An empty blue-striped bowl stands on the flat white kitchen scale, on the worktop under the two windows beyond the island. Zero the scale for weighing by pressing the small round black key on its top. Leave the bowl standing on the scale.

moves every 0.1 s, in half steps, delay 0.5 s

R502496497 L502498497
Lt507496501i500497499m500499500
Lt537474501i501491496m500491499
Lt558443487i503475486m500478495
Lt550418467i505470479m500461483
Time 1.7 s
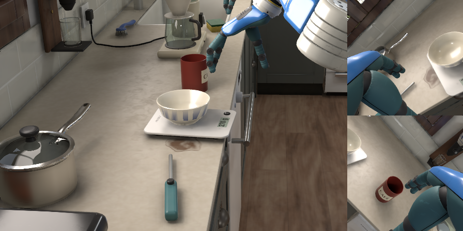C523 R546598662500600500400500505096t515488623i521606624m504606625e631594697 L528605560500600500600500495096t515512623i521394624m504394625e558565475

Lt510412453i504473478m500465479
Lt485438464i503484485
Li501494494m500491491
Lt487490497i501497497m500499499
Lt492501505i501509508m500524517
Lt491511513i502515513m501582519
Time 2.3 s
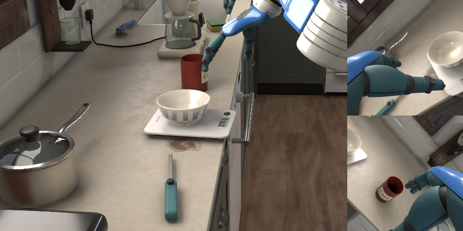C523 R546597662500600500400500505096t515488623i521606624m504606625e631594697 L528605560500600500600500495074t575460612i524373613m504369620e558565475

Lt485517516i502527518m501606478
Lt478518512m501579443
Lt482512507i501514507m501531445
Lt491507503i500506503
Lt497503501m500499493
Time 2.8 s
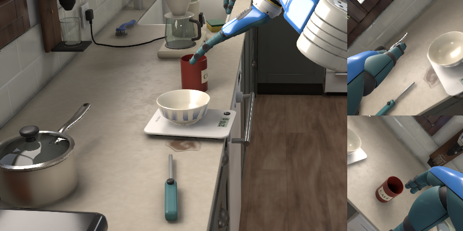C523 R546598662500600500400500505096t515488623i521606624m504606625e631594697 L528605560500600500600500495027t558399578i527361602m504354609e558565475

Lt500502500m500500497
L506504509500502500500
L511514528500506500500t500501499m500500499
L519528551500512500500
L525540571502516501500
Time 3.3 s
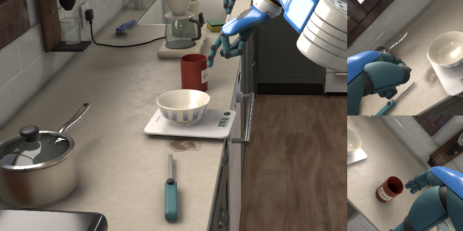C523 R546598662500600500400500505096t515488623i521606624m504606625e631594697 L528605560500600500600500495000t534420595i529389621m506460567e558565475

L529550581502518501500
R503498500 L528552580500520500500
L527558575500520500500
L526564569502518501500
L522576558502518501500
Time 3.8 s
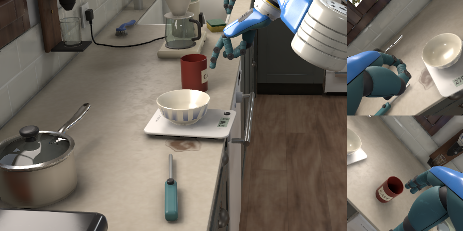C523 R546597661500600500400500505096t515488623i521606624m504606625e631594697 L530608566500600500600499490000t533422594i529390622m506460564e555566479

L516588546502520501500
L508584526502518501500
L506568509503514500500
L503542500
L502516497500502500500
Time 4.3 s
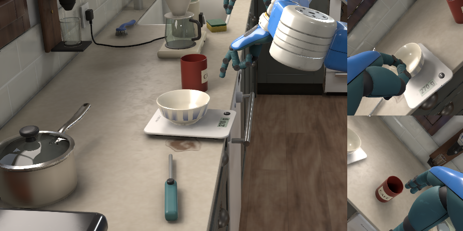C523 R546598662500600500400500505096t515488623i521606624m504606625e631594697 L536623587500600499596500474000t533422594i529390622m506460564e549573496

hold
L501496498
hold
hold
hold
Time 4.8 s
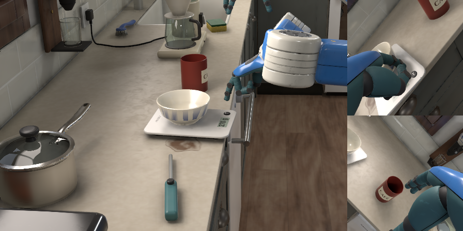C523 R546598662500600500400500505096t515488623i521606624m504606625e631594697 L538643594500600500592500461000t533422594i529390622m506460564e546584501

L502494494
hold
hold
hold
L502516501
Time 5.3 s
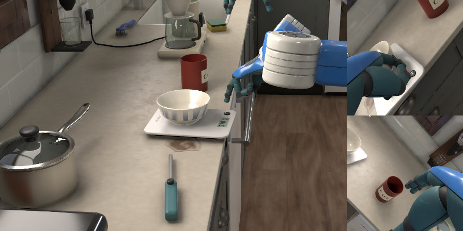C523 R546598662500600500400500505096t515488623i521606624m504606625e631594697 L538643594500600500592500461000t533422594i529390622m506460564e546584501

L502536501
L503542500
L501534498
L501528498
L501524498
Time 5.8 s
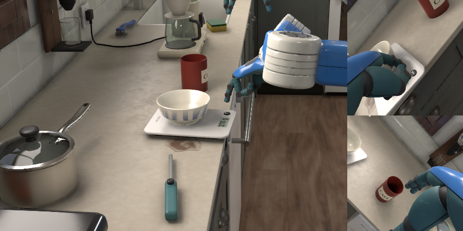C523 R546598662500600500400500505096t515488623i521606624m504606625e631594697 L538643593500600500592500461000t533422594i529390622m506460564e546583501

L502516497
L502514497
hold
hold
L499480494i501503501
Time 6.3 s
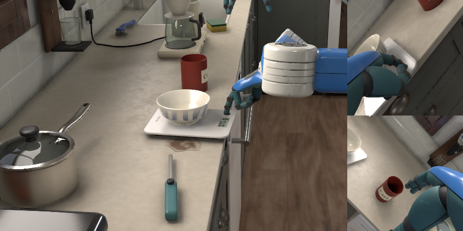C523 R547597662500600500400500505096t515488623i521606624m504606625e631594697 L538652594499600500592501461000t533422594i528390621m506460564e545589502

L497444490
L493410485i500503501
L493394475
L490392460i500499500
L484402448i500499500
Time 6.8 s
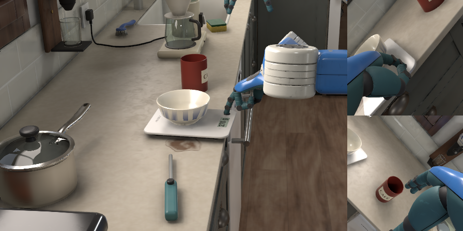C523 R547597661500600500400500505096t515488623i521606624m504606625e631594697 L538652594498600501592503461000t533422594i528388621m506460564e545589502

L479424445
L480448450
L487472471
hold
hold
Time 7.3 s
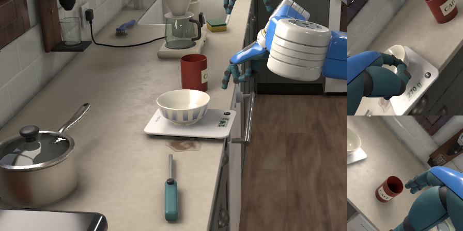C523 R547598662500600500400500505096t515488623i521606624m504606625e631594697 L535629588500600500592500461000t533422594i529390622m506460564e548577495

hold
hold
hold
hold
L502498497
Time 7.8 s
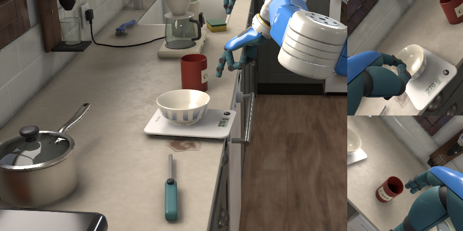C523 R546598662500600500400500505096t515488623i521606624m504606625e631594697 L532620579500600500592500461000t533422594i529390622m506460564e551572485

hold
hold
hold
hold
hold
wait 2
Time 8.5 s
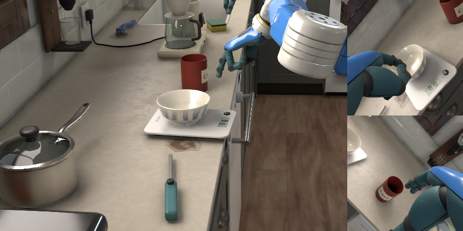C523 R546598662500600500400500505096t515488623i521606624m504606625e631594697 L532620580500600500592500461000t533422594i529390622m506460564e551572485

hold
hold
hold
hold
hold
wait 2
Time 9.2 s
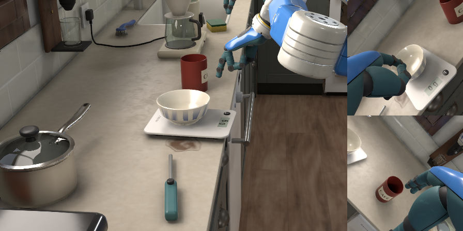C523 R546598662500600500400500505096t515488623i521606624m504606625e631594697 L532620580500600500592500461000t533422594i529390622m506460564e551572485

done
